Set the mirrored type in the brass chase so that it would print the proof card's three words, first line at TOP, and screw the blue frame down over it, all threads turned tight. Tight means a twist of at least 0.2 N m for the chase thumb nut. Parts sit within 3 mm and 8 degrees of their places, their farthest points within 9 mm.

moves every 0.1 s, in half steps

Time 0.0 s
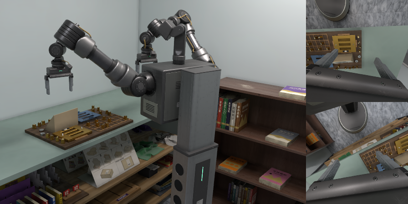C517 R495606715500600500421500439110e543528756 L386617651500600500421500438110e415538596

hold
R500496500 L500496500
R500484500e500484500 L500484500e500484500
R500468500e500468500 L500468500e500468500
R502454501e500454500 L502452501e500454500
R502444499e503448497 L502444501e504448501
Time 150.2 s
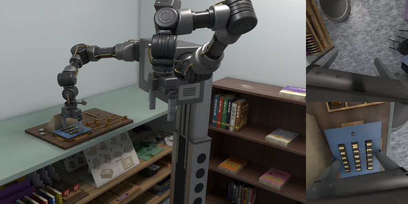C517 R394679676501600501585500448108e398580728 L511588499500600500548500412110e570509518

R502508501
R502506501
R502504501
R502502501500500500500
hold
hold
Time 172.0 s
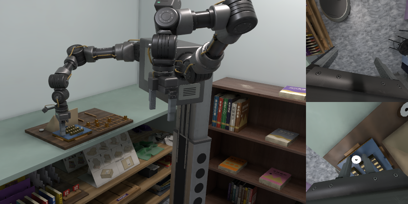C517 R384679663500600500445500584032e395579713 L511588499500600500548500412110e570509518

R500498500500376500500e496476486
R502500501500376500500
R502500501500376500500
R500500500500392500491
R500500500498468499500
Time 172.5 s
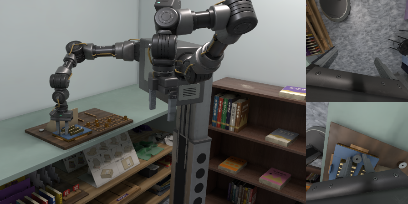C517 R384679663500600500400500506032e394574711 L511588499500600500548500412110e570509518

R500500500498556499500
R500500500500608500500e502518509
R500500500500622500500
R500500500500624500500
R500500500500624500500e502518507
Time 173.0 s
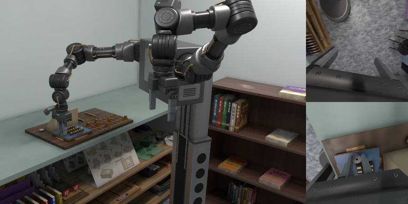C517 R384679662500600500424500565026e395578713 L511588498500600500548500412110e570509519

R499500502500624500500
R499500502500610500507
R499500502500534500500
R499500502500450500500
R500500500500396500500
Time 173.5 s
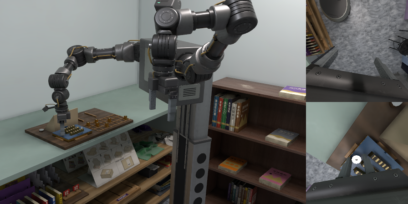C517 R384679663500600500465500593033e395580714 L511588499500600500548500412110e570509518

R501498498500384500500e496476486
R500500500500382500500
R500500500500382500500
R502500501500382500500
R500498500500388500500
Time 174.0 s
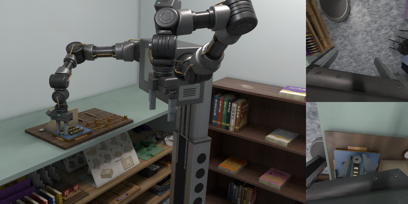C517 R384679662500600500403500522033e395575711 L511588498500600500548500412110e570509519

R500500500500426500500
R500500500500468500500
hold
hold
hold
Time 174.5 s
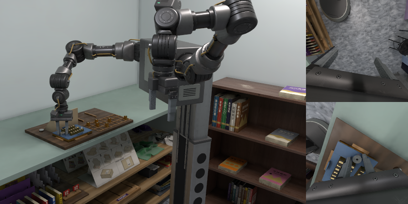C517 R384679662500600500401500490033e394573711 L511588498500600500548500412110e570509519

R499500502500544500490
R500500500500588500500e501510504
R500500500500614500500
R500500500500618500500
R500500500500618500500
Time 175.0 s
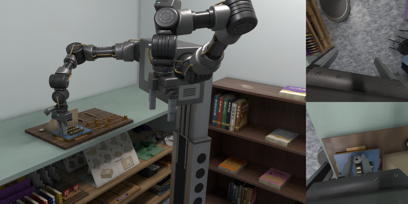C517 R384679662500600500421500561026e395576712 L511588498500600500548500412110e570509518

R499500502500618500500
R499500502500618500500
R499500502500604500510
R499500502500528500507e500498500
R499500502500444500500
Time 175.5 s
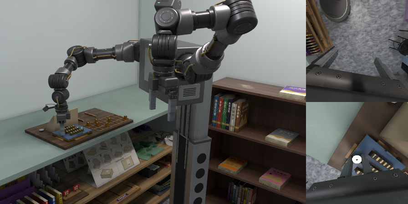C517 R384679662500600500472500596032e395581714 L511588498500600500548500412110e570509518

R499500502500390500500
R500498500500376500500
R500498500500376500500
R500498500498376499500
R502500501500376500500e498472487
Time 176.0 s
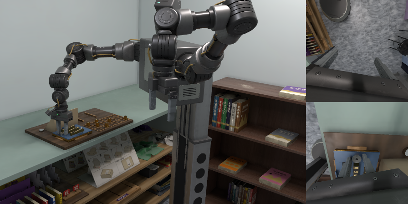C517 R384679663500600500407500536033e395576712 L511588498500600500548500412110e570509518

R502500501500390500490
R500500500500468500500
R500500500500556500500
R499500502500610500500
R501500502500624500500
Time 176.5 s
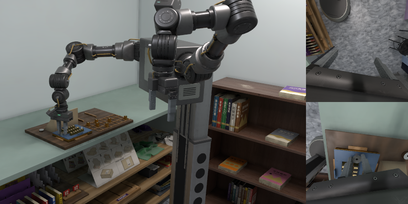C517 R384679662500600500408500539024e395575712 L511588498500600500548500412110e570509518

R501500502500626500500
R499500502500626500500e503518511
R499500502500624500500
R499500502500610500508
R499500504500532500500
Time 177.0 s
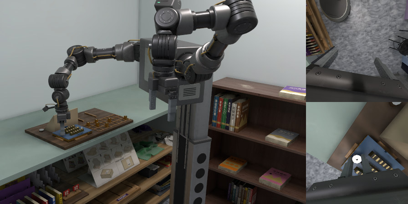C517 R384679662500600500479500598024e395580714 L511588498500600500548500412110e570509518

R499500504500446500500
R499500504500390500500
R499500504502376501500e496474486
R499500504499374502500
R500500500500374500500
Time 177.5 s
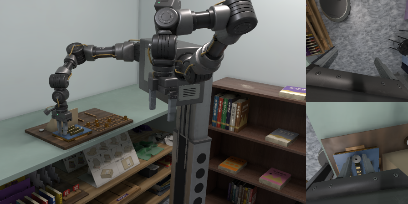C517 R384679663500600500411500546032e395576713 L511588499500600500548500412110e570509518

R502500499500374500500
R501498498500390500491
R500500500500468500500
R500500500500556500500e502504507
R500500500500610500500
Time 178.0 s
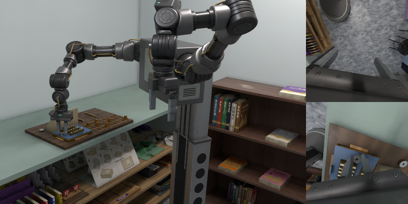C517 R384679663500600500402500519025e395574711 L511588498500600500548500412110e570509518

R501500502500622500500
R499500502500626500500
R499500502500624500500
R499500502500624500500e502518507
R499500502500608500508
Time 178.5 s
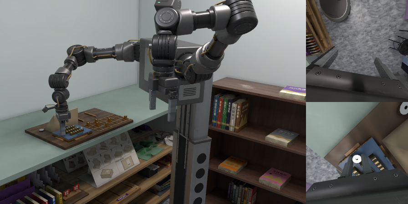C517 R384679662500600500466500594025e395580714 L511588498500600500548500412110e570509518

R499500502500532500500
R499500504500446500500
R499500502500392500500
R500500500500376500500
R501500498500374500500e497474489
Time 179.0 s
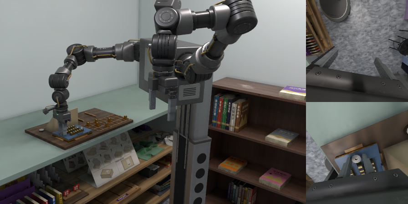C517 R384679663500600500422500563033e395578713 L511588499500600500548500412110e570509518

R500500500500376500500
R500498500500376500500
R500498500500392500490
R500500500500468500500
R500500500500554500500e501508504
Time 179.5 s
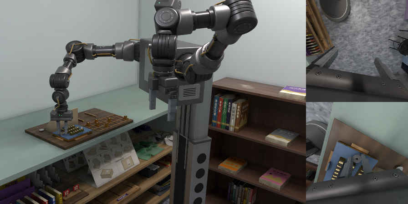C517 R384679663500600500400500500025e394574711 L511588498500600500548500412110e570509519

R502500501500610500500
R500500500500624500500
R500500500500626500500
R500500500500626500500e504518514
R499500502499624502500
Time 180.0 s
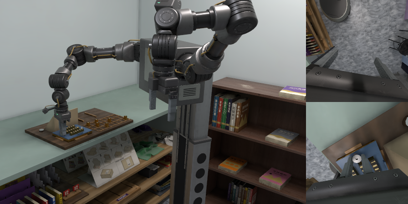C517 R384679663501600500448500586025e395579713 L511588498500600500548500412110e570509518

R498500501499608502507
R498500501500532500500
R497500503500446500500
R499500502500390500500e497478491
R502500501500376500500
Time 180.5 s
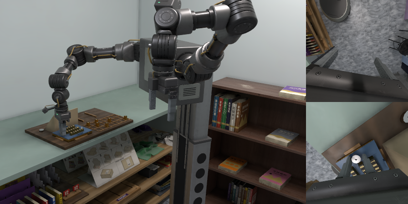C517 R384679663500600500437500577032e395579714 L511588499500600500548500412110e570509518

R501498498500378500500
R501498498500376500500
R500500500500376500500e498472487
R499500502500390500491
R499500502500468500500
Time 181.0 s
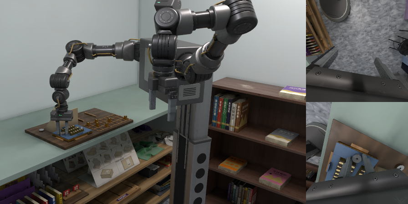C517 R384679663500600500400500493032e394573711 L511588499500600500548500412110e570509518

R500500500500556500500
R502500501500610500500
R500500500500622500500
R500500500500624500500
R499500502500624500500
